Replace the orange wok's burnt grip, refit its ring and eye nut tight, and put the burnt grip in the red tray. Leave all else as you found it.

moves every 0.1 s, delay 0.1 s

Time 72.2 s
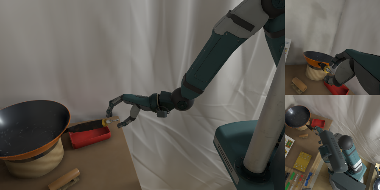C532 R478615398434573480430450551033t515523624i524571625m506571625e578518389

Rt500503500i499499500m500499500
Rt500501500i500498500m500497500
R500500500502499500500t500499500i500498500m500499500
R500500499515495499500t501504499i500495499m500496499
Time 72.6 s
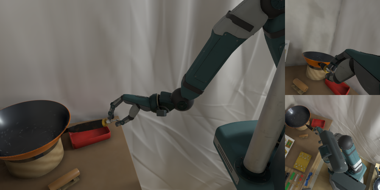C532 R478616398434572479431452554017t515531624i524563626m506563625e578518390

R500499497529490497500t500501500i500499500m501500500
R500499496536488496500t500504499i499498499m500499499
R499500495537487496500t500499500i499500500m500501500
R499502495537487496500t500503499i500498499m500499500
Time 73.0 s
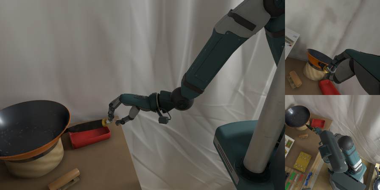C532 R478615398438578498424440526013t515533624i524560625m507560624e579517389

R500502495535488496500t500507498i500496499m500497499
R500502497522492497500t500509498
R500502499508497499500t501507498i499496499
Rt500501500m500499500
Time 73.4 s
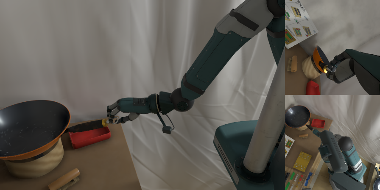C532 R478615397440576525420442485006t515537623i524558625m506558624e579517387

hold
R500501500
Ri500499500
Rt500501500
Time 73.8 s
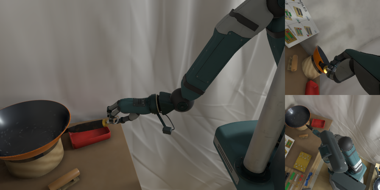C532 R478615397440576525420442484006t515537623i523557624m506558624e579517387

hold
Rt501500500
Rt500501500
Rt500499500i500501500m500501500
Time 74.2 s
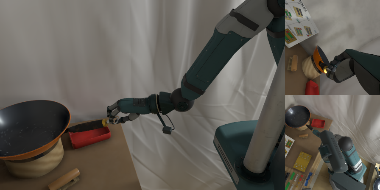C532 R478615397440576525420442484006t515536623i523557625m507558624e579517387

Rt500497500i500504500m500504500
Rt500495500i500506500m500506500
Rt500488501i500514501m500511501
Rt500489501i500511501m500510501
